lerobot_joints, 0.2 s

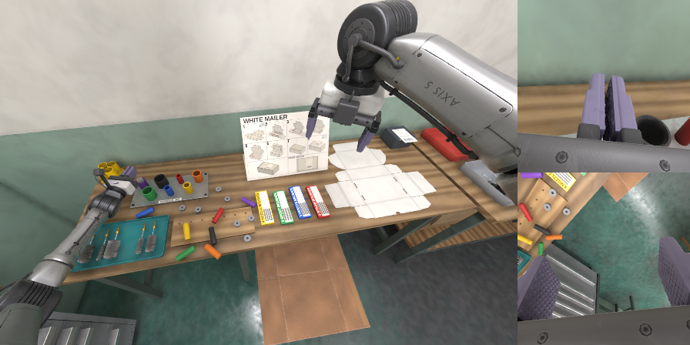R joints 110 5 -87 61 -75 103 -121, 582 19 491, 0 0 -100, 0 -100 0, 94. L joints -7 51 12 67 21 13 -149, 476 745 132, 95 32 -1, 32 -95 0, 4. Torso joints 395. Camera 230 33 740, 59 27 -76, 42 -91 0
{"right_j1.pos": 109.6, "right_j2.pos": 4.8, "right_j3.pos": -86.7, "right_j4.pos": 61.3, "right_j5.pos": -74.9, "right_j6.pos": 103.4, "right_j7.pos": -121.1, "right_grip.pos": 100, "left_j1.pos": -7.4, "left_j2.pos": 50.9, "left_j3.pos": 12.4, "left_j4.pos": 67.1, "left_j5.pos": 21.2, "left_j6.pos": 13.3, "left_j7.pos": -149.3, "left_grip.pos": 5, "t1.pos": 394.5}

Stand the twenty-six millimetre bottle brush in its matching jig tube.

{"right_j1.pos": 109.6, "right_j2.pos": 4.9, "right_j3.pos": -86.7, "right_j4.pos": 61.3, "right_j5.pos": -74.9, "right_j6.pos": 103.4, "right_j7.pos": -121.1, "right_grip.pos": 100, "left_j1.pos": -7.4, "left_j2.pos": 50.9, "left_j3.pos": 12.4, "left_j4.pos": 67.1, "left_j5.pos": 21.2, "left_j6.pos": 13.3, "left_j7.pos": -149.3, "left_grip.pos": 16, "t1.pos": 394.5}
